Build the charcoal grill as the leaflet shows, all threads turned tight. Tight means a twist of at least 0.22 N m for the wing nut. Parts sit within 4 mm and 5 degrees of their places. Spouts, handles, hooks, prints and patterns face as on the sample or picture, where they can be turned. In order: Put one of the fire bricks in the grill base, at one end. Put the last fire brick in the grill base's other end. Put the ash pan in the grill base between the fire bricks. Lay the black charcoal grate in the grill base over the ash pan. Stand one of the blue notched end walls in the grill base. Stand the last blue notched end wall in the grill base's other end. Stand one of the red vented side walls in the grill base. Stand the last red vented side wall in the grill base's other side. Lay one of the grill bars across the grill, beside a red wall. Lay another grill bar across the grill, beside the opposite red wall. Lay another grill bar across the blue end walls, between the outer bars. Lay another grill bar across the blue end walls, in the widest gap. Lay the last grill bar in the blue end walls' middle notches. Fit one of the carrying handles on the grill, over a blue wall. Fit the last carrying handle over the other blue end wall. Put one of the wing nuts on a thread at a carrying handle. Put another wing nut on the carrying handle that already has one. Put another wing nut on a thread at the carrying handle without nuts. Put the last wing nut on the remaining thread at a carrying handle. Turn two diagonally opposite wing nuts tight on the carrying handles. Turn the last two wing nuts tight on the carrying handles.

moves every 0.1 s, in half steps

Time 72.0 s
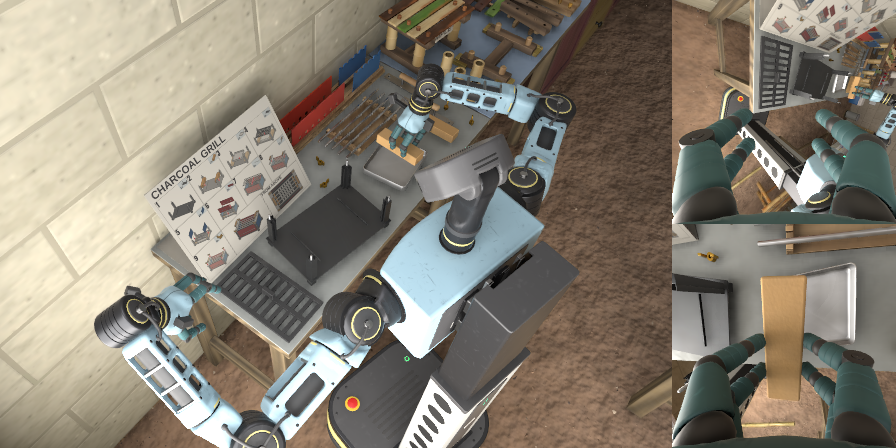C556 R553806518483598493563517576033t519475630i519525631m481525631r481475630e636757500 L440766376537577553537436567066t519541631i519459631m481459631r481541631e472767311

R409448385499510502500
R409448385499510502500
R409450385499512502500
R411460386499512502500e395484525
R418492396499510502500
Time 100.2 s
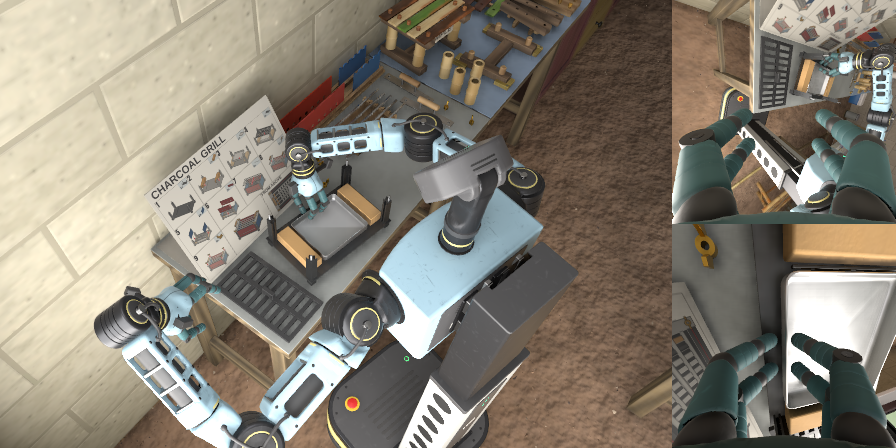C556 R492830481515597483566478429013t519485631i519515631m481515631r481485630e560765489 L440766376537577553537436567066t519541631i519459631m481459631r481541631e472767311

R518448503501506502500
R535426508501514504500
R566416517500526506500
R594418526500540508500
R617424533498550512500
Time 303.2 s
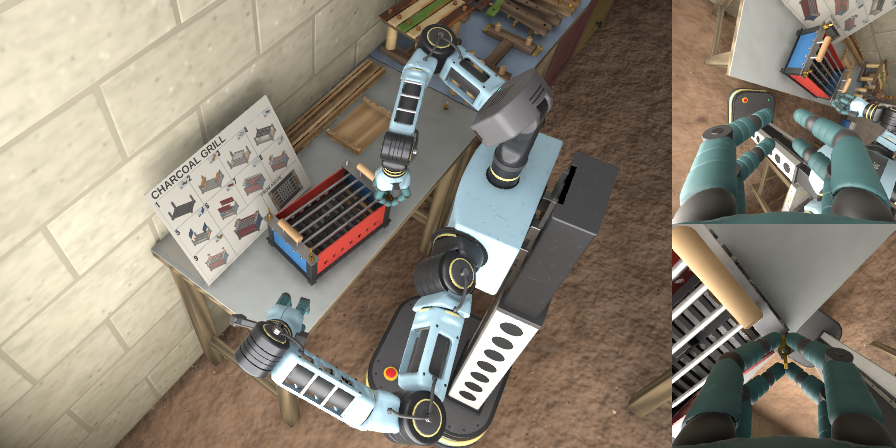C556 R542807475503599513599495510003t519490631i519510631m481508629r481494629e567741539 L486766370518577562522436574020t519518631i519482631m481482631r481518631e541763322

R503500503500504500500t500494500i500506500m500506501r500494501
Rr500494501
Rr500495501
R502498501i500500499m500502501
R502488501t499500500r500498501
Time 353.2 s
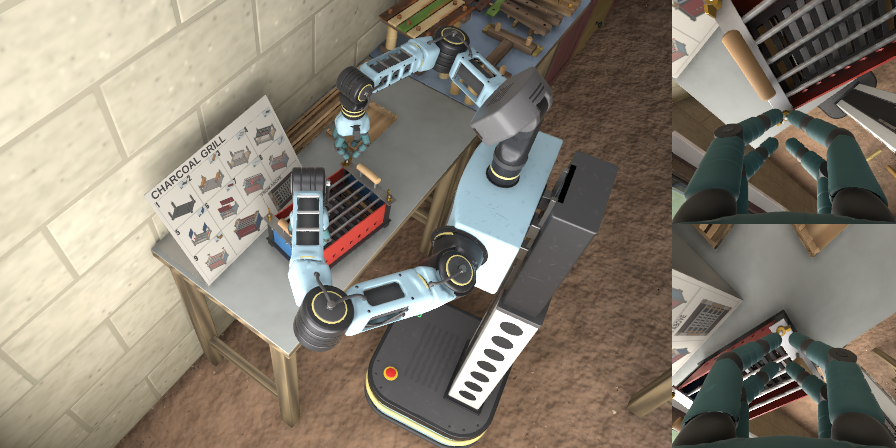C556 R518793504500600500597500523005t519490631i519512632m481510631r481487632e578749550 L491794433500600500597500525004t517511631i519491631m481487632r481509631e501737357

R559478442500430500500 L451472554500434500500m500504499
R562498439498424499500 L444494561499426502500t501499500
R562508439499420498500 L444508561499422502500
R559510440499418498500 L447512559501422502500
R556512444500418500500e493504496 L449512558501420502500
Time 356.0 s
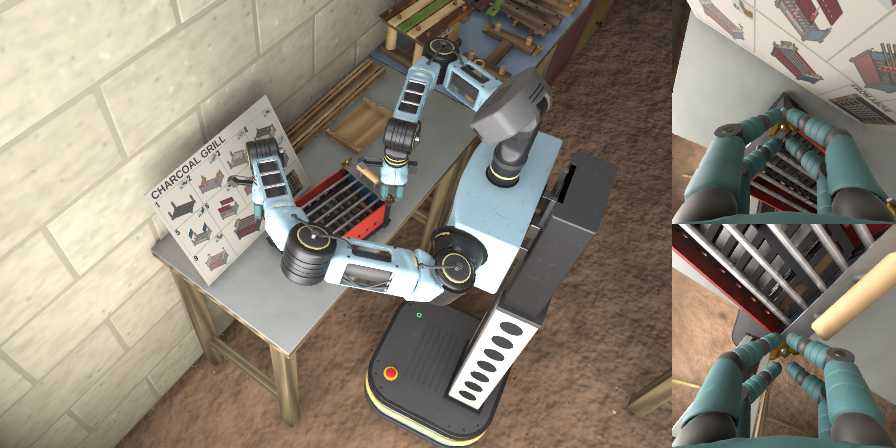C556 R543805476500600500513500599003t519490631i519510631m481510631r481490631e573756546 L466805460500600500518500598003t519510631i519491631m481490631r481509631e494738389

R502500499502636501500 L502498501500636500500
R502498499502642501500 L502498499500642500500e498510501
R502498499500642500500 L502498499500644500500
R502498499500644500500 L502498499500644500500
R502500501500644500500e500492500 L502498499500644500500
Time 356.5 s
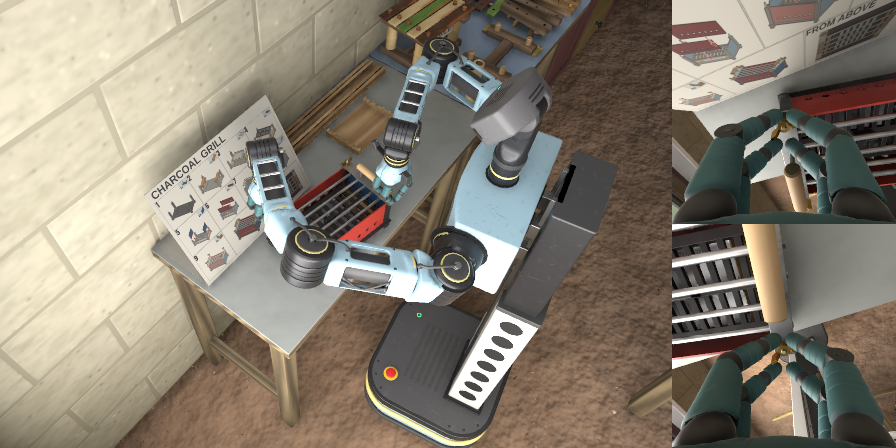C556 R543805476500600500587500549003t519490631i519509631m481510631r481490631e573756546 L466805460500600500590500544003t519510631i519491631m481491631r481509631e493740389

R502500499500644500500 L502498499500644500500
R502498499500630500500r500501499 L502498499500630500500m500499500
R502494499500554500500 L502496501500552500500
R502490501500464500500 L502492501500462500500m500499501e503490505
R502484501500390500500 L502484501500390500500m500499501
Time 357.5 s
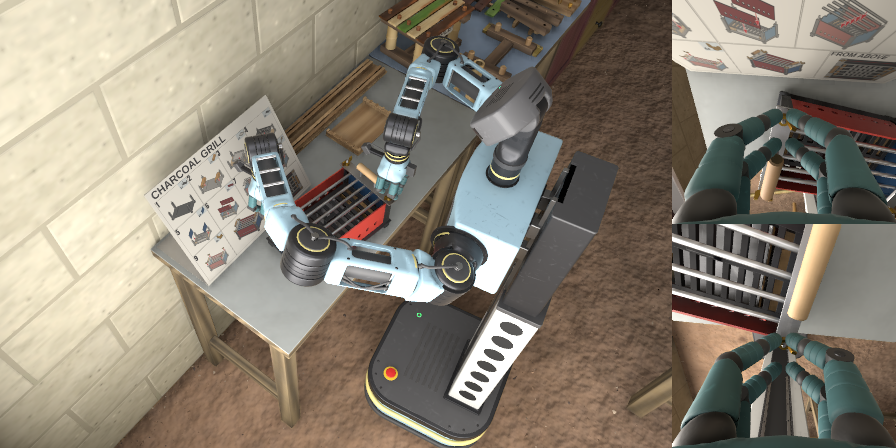C556 R543801476500600500541500591003t519490631i519509631m481510631r481490631e572754546 L466801460500600500546500589003t519510631i519491631m481490631r481509631e494738389

R502498501499330502500 L502496501500330500500
R502498501499332502500 L502498501499330502500
R502500499500332500500 L502498501499330502500
R502500499500332500500 L502498499499330502500
R502500499500330500500e500502500 L502498499500330500500e506482508
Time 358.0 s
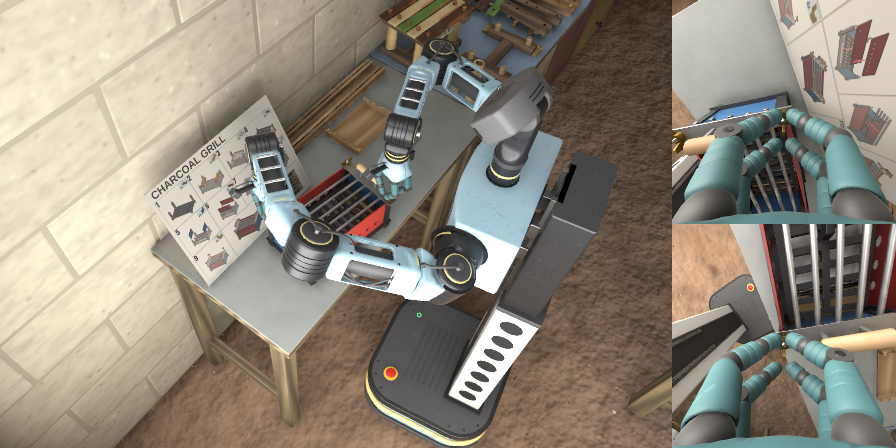C556 R543801476500600500436500577003t519490631i519510631m481510631r481490631e572756546 L466801460500600500440500580003t519510631i519491631m481491631r481509631e495735389

R502500499500330500500 L502500499500332500500
R502506501500330500500 L502504499500332500500
R502512501500346500500 L502512499500348500500
R502520501500430500500 L502518501500430500500
R502524499500528500500 L502524499500526500500
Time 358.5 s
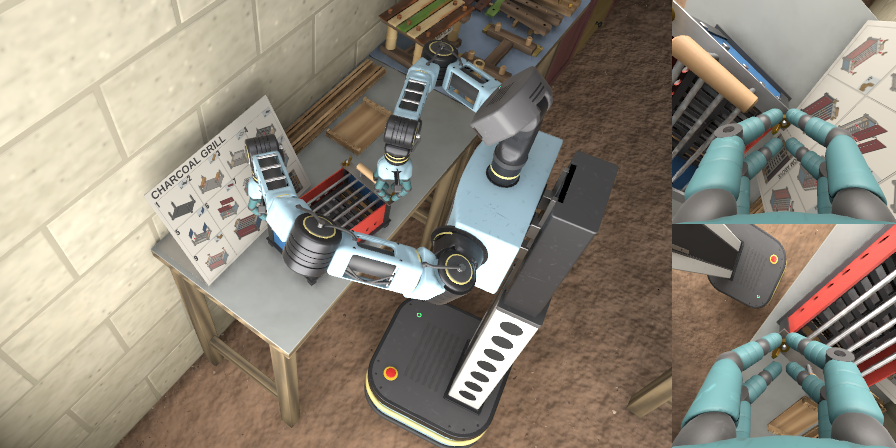C556 R543803476500600500400500498003t519490631i519510631m481510631r481490631e572757546 L466803460500600500400500504003t519510631i519491631m481491631r481509631e495732391

R502518499500606500500 L502518499500606500500e495518503
R502510499500646500500 L502510499500646500500e496516501
R500504500500662500500 L502506501500662500500
R500502500500666500500 L502504501500666500500m500499501
R500502500500668500500 L502502501500668500500
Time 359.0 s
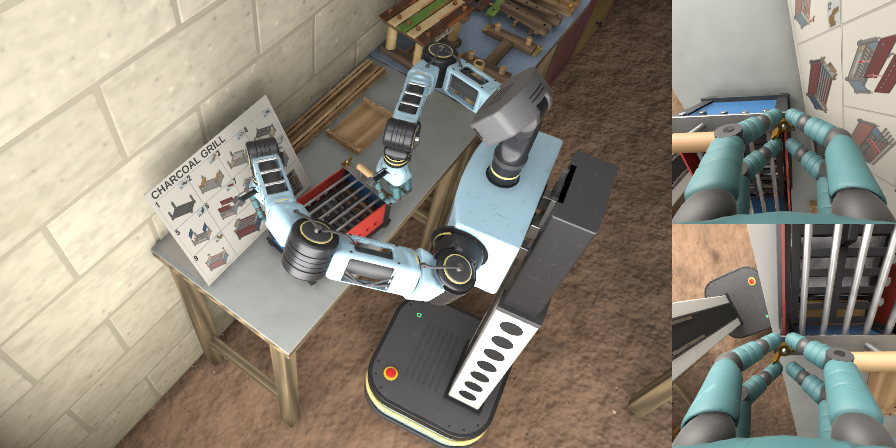C556 R543805476500600500440500580002t519490631i519509631m481510631r481491631e572759546 L466805460500600500445500584002t519509631i519491631m481491631r481509631e494736390

R502502501500670500500 L502500499500670500500
R502500501500670500500e503494503 L502500499500670500500
R502500499502670501500r500499500 L502500499500670500500
R502500499502670501500 L502500501500670500500t499502501
R502500499502670501500 L502500501500670500500
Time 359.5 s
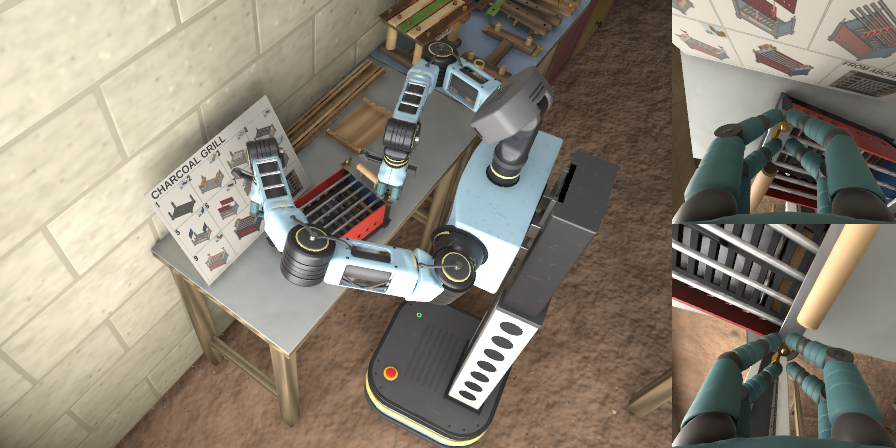C556 R543805476500600500547500588002t519490631i519509631m481510631r481491631e573758546 L466805460500600500552500586002t519509631i519491631m481491631r481509631e493739389

R502500499500670500500i500501500 L502500501500670500500
R502500499500670500500 L502498499500670500500e499508504
R502500499500670500500e501500502 L502498499500670500500
R502500499500660500500 L502498499500660500500
R502500499500620500500 L502498499500620500500
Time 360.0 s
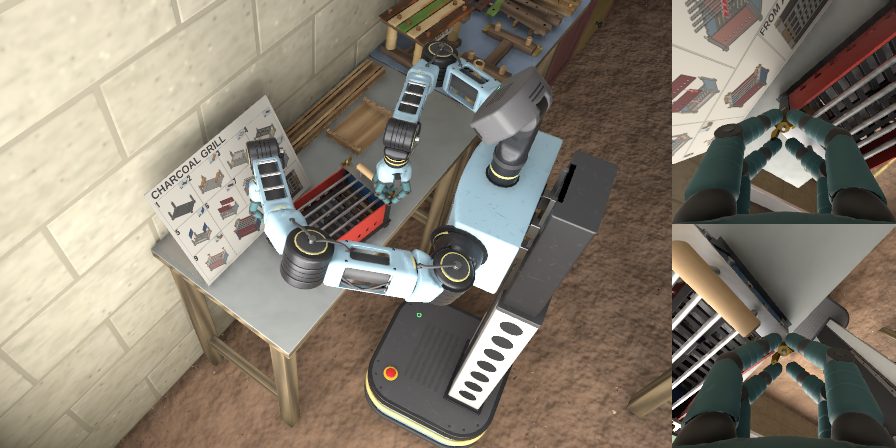C556 R543805476500600500600500499002t519490631i519509631m481510631r481490631e573758546 L466805460500600500600500493003t518510631i519491631m481490631r481509631e493741388

Lm500500499
R502500499500532500500i500502501
hold
Lt501500500
hold
hold
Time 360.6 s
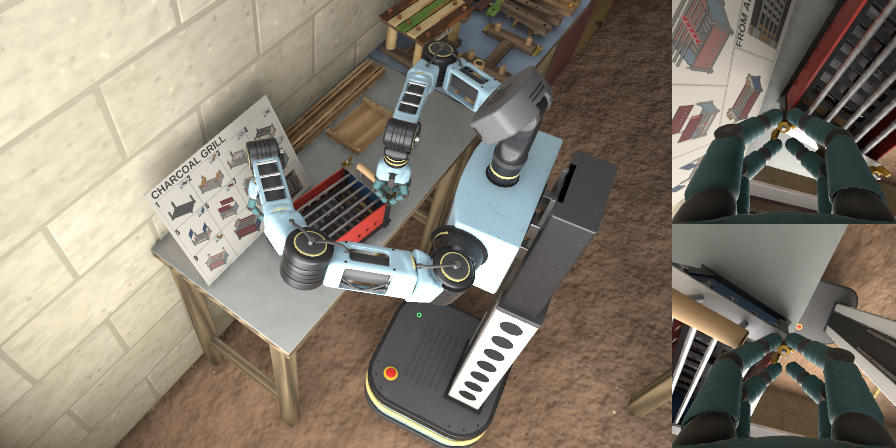C556 R543805476500600500597500477003t519490631i519509631m481510631r481490631e573758546 L466805460500600500596500472003t519510631i519491631m481491630r481509631e493741388

R502496501500450500500 L502496501500450500500t500499500
R502490501500400500500 L502490501500400500500m500500501
R502484501500360500500 L502484501500360500500
R502478499500342500500i500499500 L502480499500342500500
R502480499499334502500 L502480499500336500500
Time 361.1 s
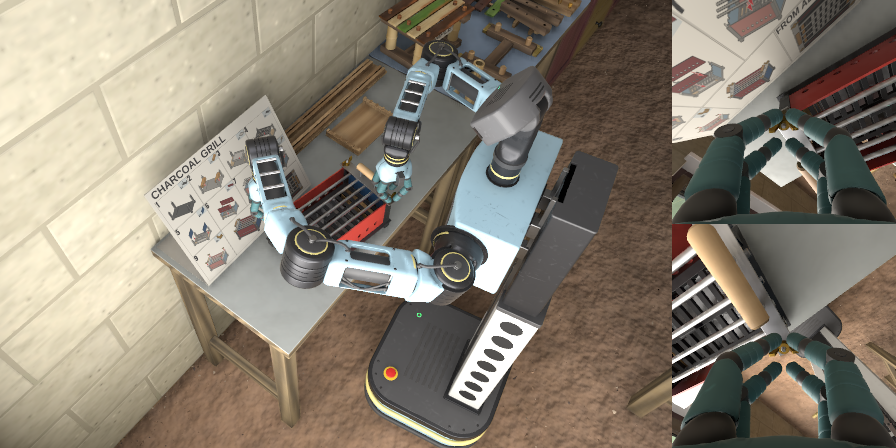C556 R543803476500600500593500536004t519490631i519510632m481510631r481490631e572757546 L466803460500600500595500531002t519509631i519491631m481490631r481509631e493740389

R502482499499332502500 L502482499500332500500e505482504
R502488501500330500500 L502488499500330500500e507478506
R502494501500330500500 L502492499500330500500
R502496501500330500500 L502496501500330500500
R502498499500330500500 L502498501499330502500
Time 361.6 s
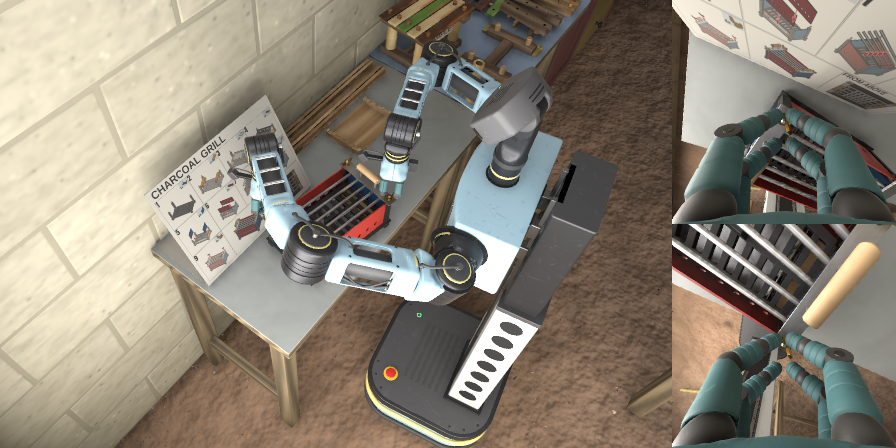C556 R543801476500600500508500600003t519490631i519509631m481510631r481490631e572758546 L466801460500600500514500599002t519509631i519491631m481490631r481509631e494736389

R502500499500332500500e501500502 L502498499499330502500
R502500499500332500500 L502498499499332502500
R502500501500332500500 L502498499500332500500
R502500501500330500500 L502500499500332500500e507482511
R502506501500330500500 L502506499500330500500
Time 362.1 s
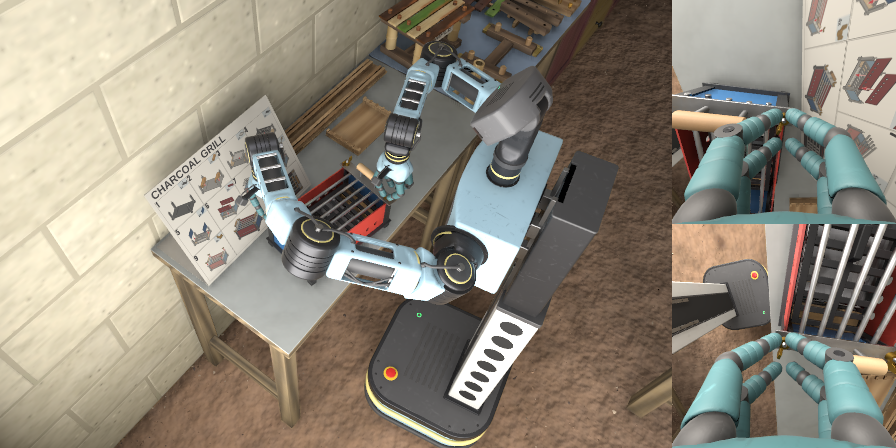C556 R543801476500600500414500551003t519490631i519509631m481510631r481490631e572758545 L466801460500600500417500556002t519509631i519491631m481490631r481509631e495733390

R502512501498346499500 L502512501500346500500
R502520499498430499500 L502518501500430500500
R502524499500526500500 L502522501500526500500
R501520498500606500500 L501518498500606500500
R501510498500646500500 L502512499500646500500e494520498
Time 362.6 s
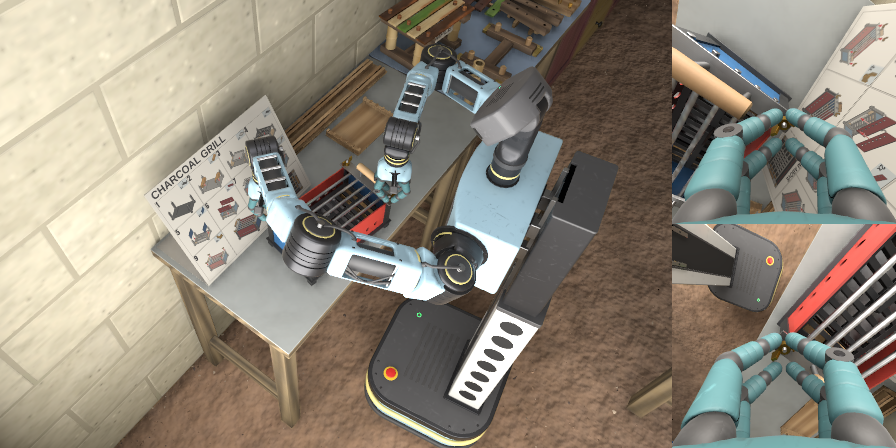C556 R543805476500600500402500518003t519490631i519509631m481510631r481490631e572760546 L466805460500600500403500524002t519509631i519491631m481490631r481509631e495734391

R502504499500662500500 L502504499500662500500
R502502501500666500500 L502502499500666500500
R502500501500668500500i500501500 L502500499500668500500t499501500
R502500501502670501500 L502500499500670500500t499502500
R502500499502670501500e500496500 L502500501500670500500e496516499
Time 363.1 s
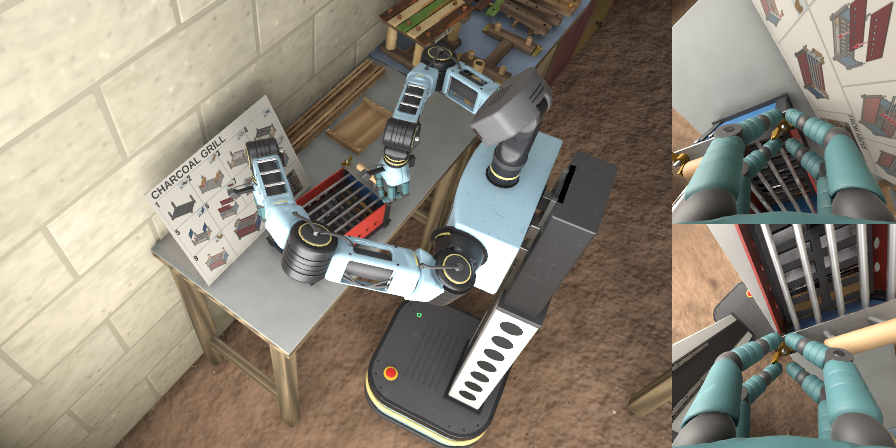C556 R543805476500600500470500595002t519490631i519509631m481510631r481490631e573761546 L466805460500600500476500597002t519509631i519491631m481491631r481509631e494737390

R502500499502670501500 L502500501500670500500m500499499
R502500499500670500500 L502500501500670500500
R502500501500670500500r500500501 L502500501500670500500
R502500501500670500500 L502500499500670500500
R502500499500670500500 L502498499500670500500e497510503
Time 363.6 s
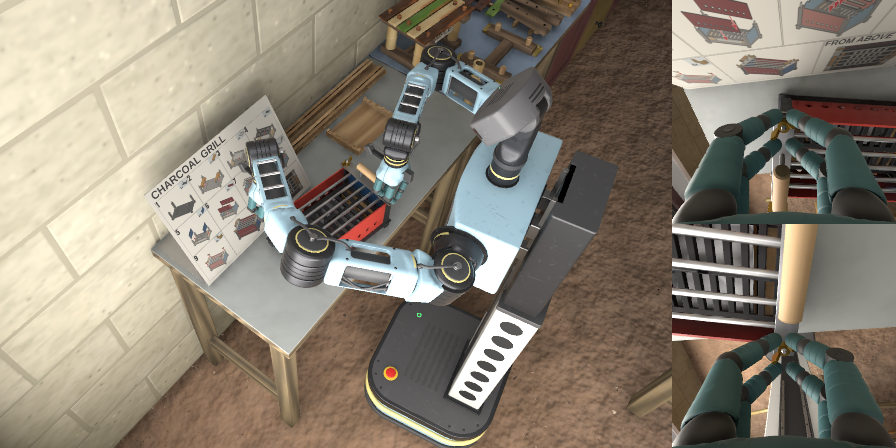C556 R543805476500600500573500568002t519490631i519509631m481510631r481490632e573761546 L466805460500600500577500564003t518510631i519491631m481490630r481509631e493740389

R502500499500670500500i500502500 L502498499500670500500m500500501
R502500499500654500500 L502498499500652500500t500501500
R502496499500570500500r500500499 L502496499500570500500
R502492499502474501500 L502490499500472500500
R502484499502394501500 L502484501500394500500
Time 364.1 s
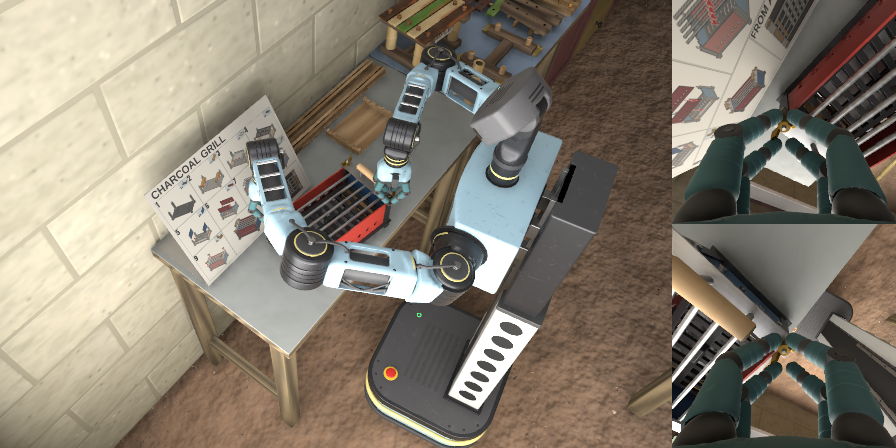C556 R543805476500600500600500501003t519490631i519510631m481510631r481490631e573761546 L466805460500600500600500496003t518511631i519491631m481490631r481509631e493741388

R502480499500354500500i500501501 L502478501500354500500t500499500e504482507
R502480501500338500500i500499500 L502480499500338500500e504480507
R502482501500334500500i500499500 L502482499500334500500e507474506
R502488501500332500500 L502488499500332500500
R502492499500330500500 L502492501500332500500
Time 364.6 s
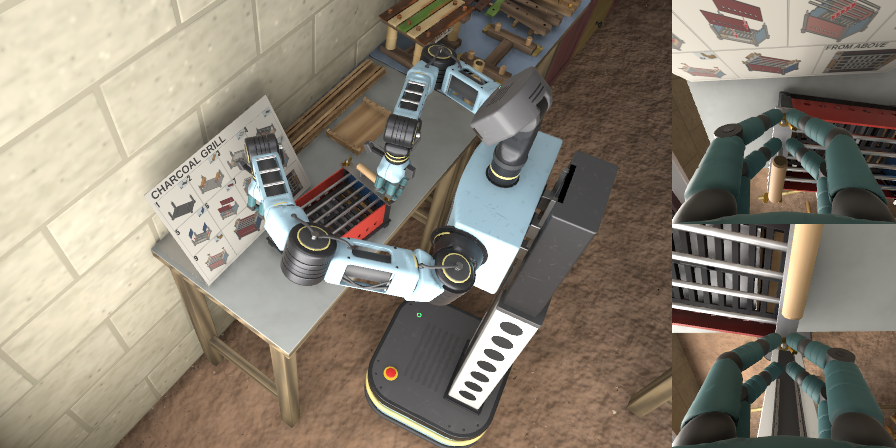C556 R543802476500600500551500586003t519490631i519510631m481510631r481490631e572760545 L466802460500600500556500583003t518510631i519491631m481490631r481509631e494737389

R502496499500330500500 L502496501499330502500
R502498501500330500500 L502498499500330500500
R502500501500330500500 L502498499499330502500
R502500501500330500500 L502498499500330500500e506482508
R502500499500330500500 L502498499500330500500
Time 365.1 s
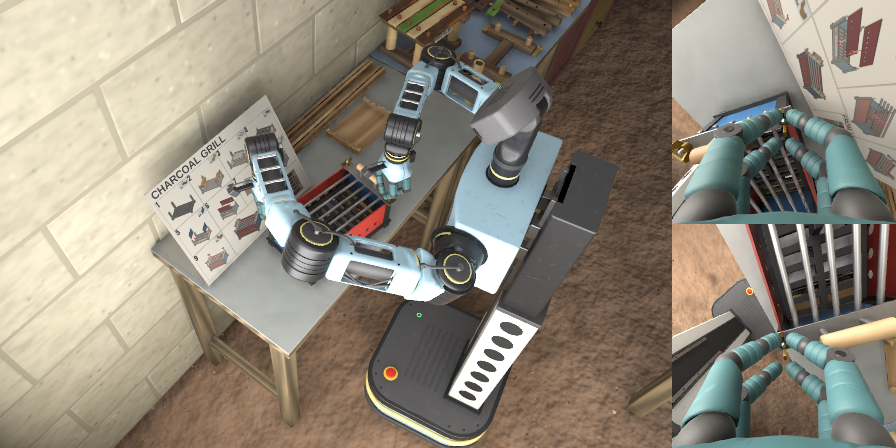C556 R543801476500600500445500583003t519490631i519510631m481510631r481490631e572760545 L466801460500600500449500586003t518510631i519491631m481490631r481509631e495735390

R502500499498330499500 L502498501500330500500
R502506499498332499500 L502506501500332500500
R502512501500348500500 L502512501500348500500
R502520501500430500500 L502520499500430500500
R502524501500526500500 L502522499500526500500
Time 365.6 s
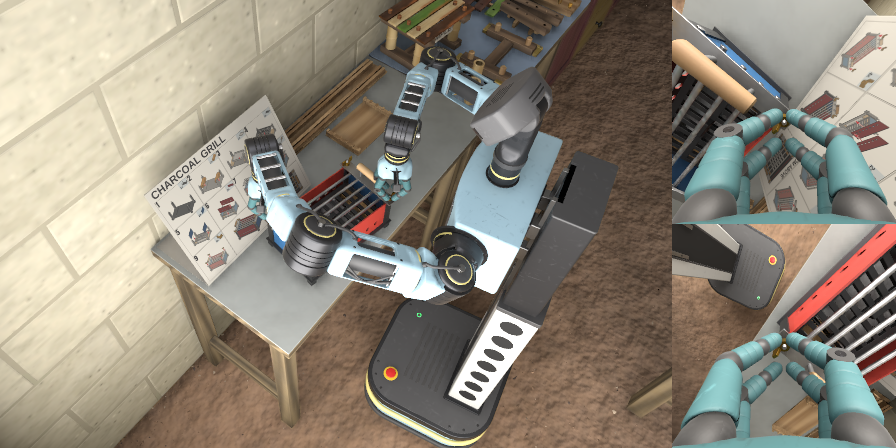C556 R543803476500600500400500498003t519490631i519510631m481510631r481490631e572762545 L466803460500600500400500504003t518510631i519491631m481490631r481509631e496732391

R502520499500606500500 L502518499500606500500e495516503
R501512498500646500500 L502512499500646500500
R501506498500662500500 L502506501500662500500
R502502501500666500500r500499501 L502504501500666500500
R502500501500668500500e502500501 L502502501500670500500
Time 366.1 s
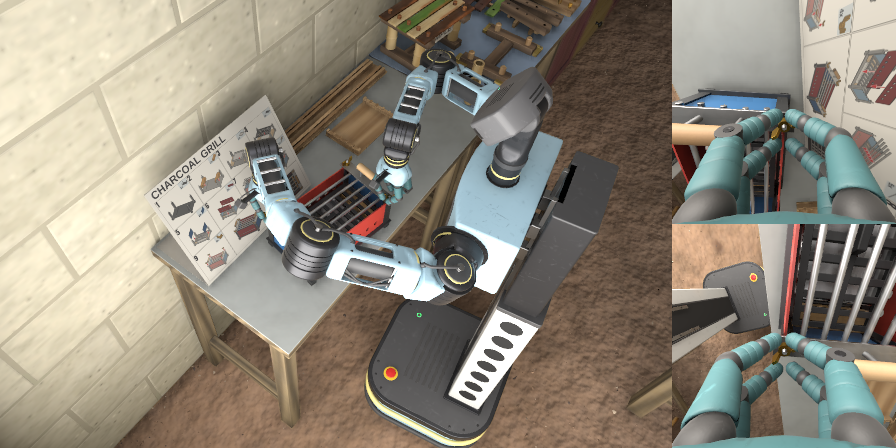C556 R543805476500600500432500573003t519490631i519509631m481510631r481491630e572763545 L466805460500600500436500577001t519509630i519491631m481490631r481509631e495735390

R502500501502670501500 L502500499500670500500t500502501
R502500499502670501500 L502498499500670500500
R502500499502670501500r500499501 L502498499500670500500
R502500499500670500500i500501501 L502500499500670500500e497516497
R502500501500670500500 L502500501500670500500
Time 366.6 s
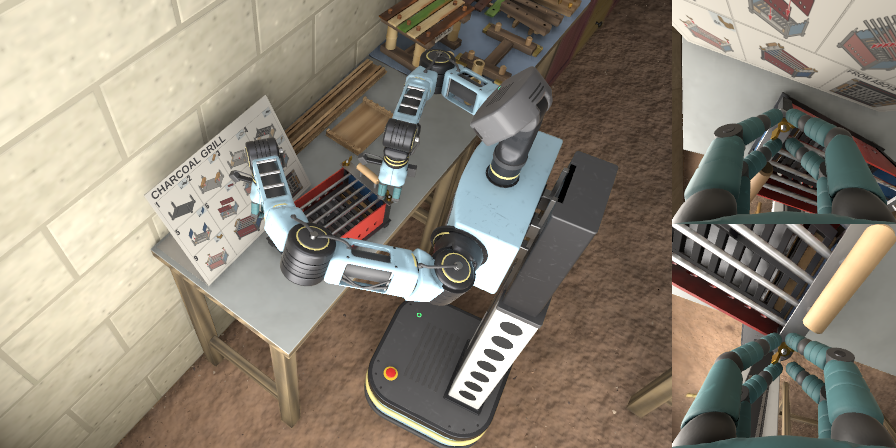C556 R543805476500600500536500593003t519490631i519509631m481510631r481491631e572764545 L466805460500600500542500591002t519510631i519491631m481490631r481509631e494739389

R502500501500670500500r500499500 L502500501500670500500
R502500499500670500500e501492502 L502498501500670500500
R502500499502670501500r500499500e499472504 L502498499501670498500
R502500499502662501500 L502500499501660498500e498510499
R502500499500620500500 L502500499500620500500
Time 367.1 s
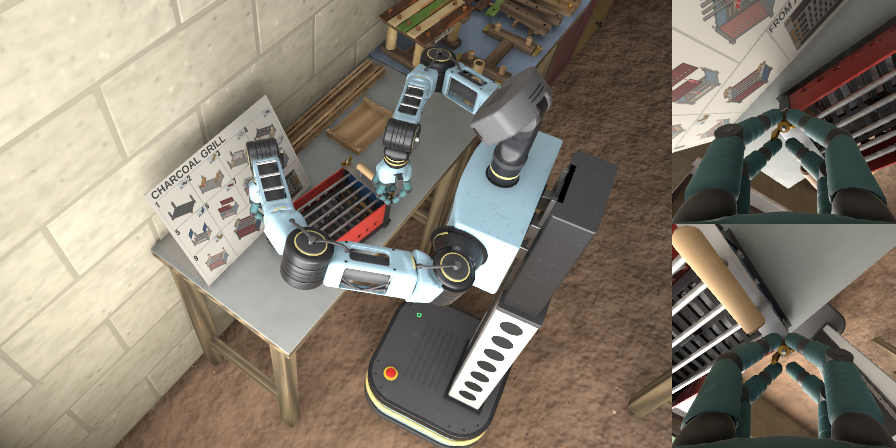C556 R543805476500600500600500508002t519490631i519509631m481510631r481490631e572761546 L466805460500600500600500502003t519510631i519491631m481490631r481509631e493742389

R502500501500572500500
L502498501500532500500m500500499
hold
Ri500502500
hold
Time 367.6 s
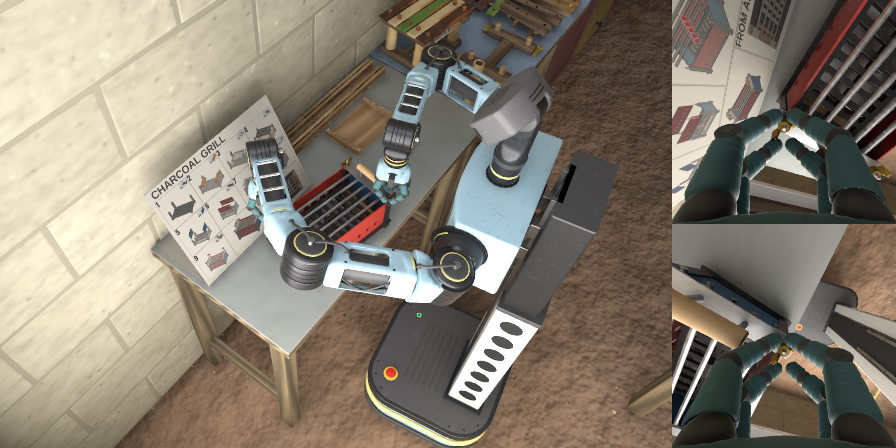C556 R543805476500600500597500477002t519490631i519509631m481510631r481490631e573760546 L466805460500600500596500472003t519510631i519491631m481491630r481509631e493742389

hold
R502496499500450500500 L502496499500450500500m500500501
R502490499500400500500 L502490499500400500500
R502484499500358500500 L502484499500358500500t500499500m500500501
R502480499500340500500i500499500 L502478499499342502500e505480506
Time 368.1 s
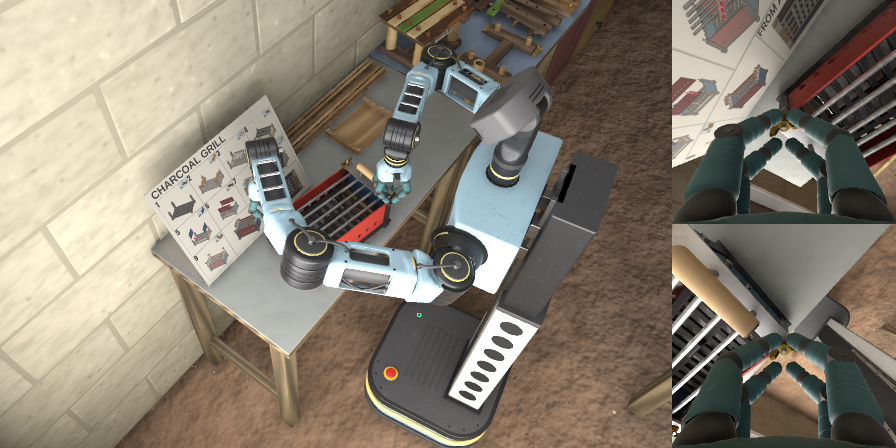C556 R543805476500600500599500515004t519490631i519511631m481510631r481490631e572760546 L466805460500600500600500510003t519510631i519491631m481491631r481509631e493741389

R502480499500334500500i500499500r500501500 L502480499499334502500e507474506
R502482501500332500500 L502482501499332502500
R502488501500332500500 L502488501500330500500
R502492501498330499500 L502492501500330500500
R502496499498330499500 L502496499500330500500
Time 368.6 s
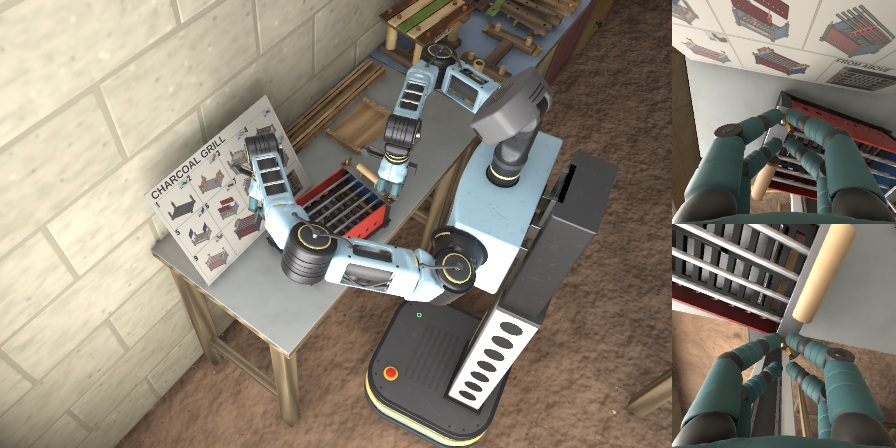C556 R543802476500600500531500595003t519490631i519510631m481510631r481491631e572759545 L466802460500600500536500593002t519509631i519491631m481490631r481509631e494737389

R502498499498330499500 L502498499499332502500e504486507
R502500499499330502500 L502498499499332502500
R502500501499332502500 L502498499499332502500
R502500501500332500500 L502498499500330500500e507478511
R502500501500332500500 L502500499500330500500
